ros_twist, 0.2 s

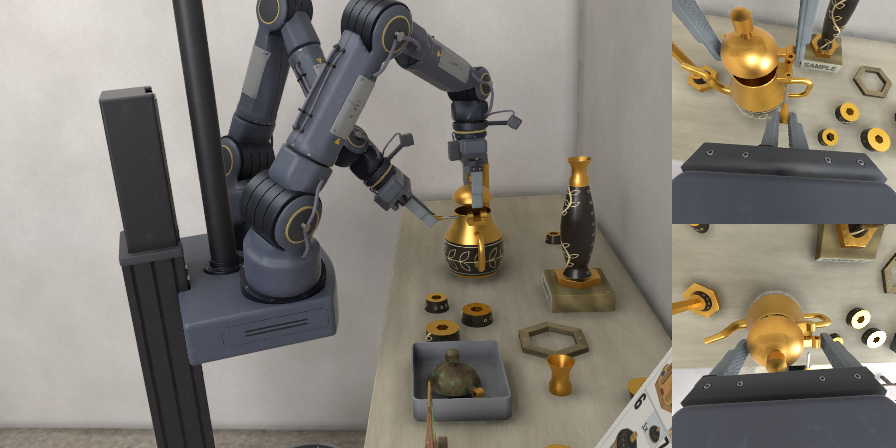R 496 -91 170, -3 -6 -100, -32 -95 7, 103. L 395 -99 141, 64 -25 -73, -36 -93 0, 12. Base. Camera -109 -1292 585, 24 92 -32, 95 -28 -10

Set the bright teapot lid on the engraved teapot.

right_twist: {linear: {x: -0.001, y: 0.000, z: -0.018}, angular: {x: 0.00, y: -0.01, z: -0.01}}
right_gripper: {position: 0.087}
left_twist: {linear: {x: 0.002, y: 0.001, z: -0.001}, angular: {x: 0.00, y: 0.00, z: 0.00}}
left_gripper: {position: 0.000}
cmd_vel: {linear: {x: 0.000, y: 0.000}, angular: {z: 0.00}}
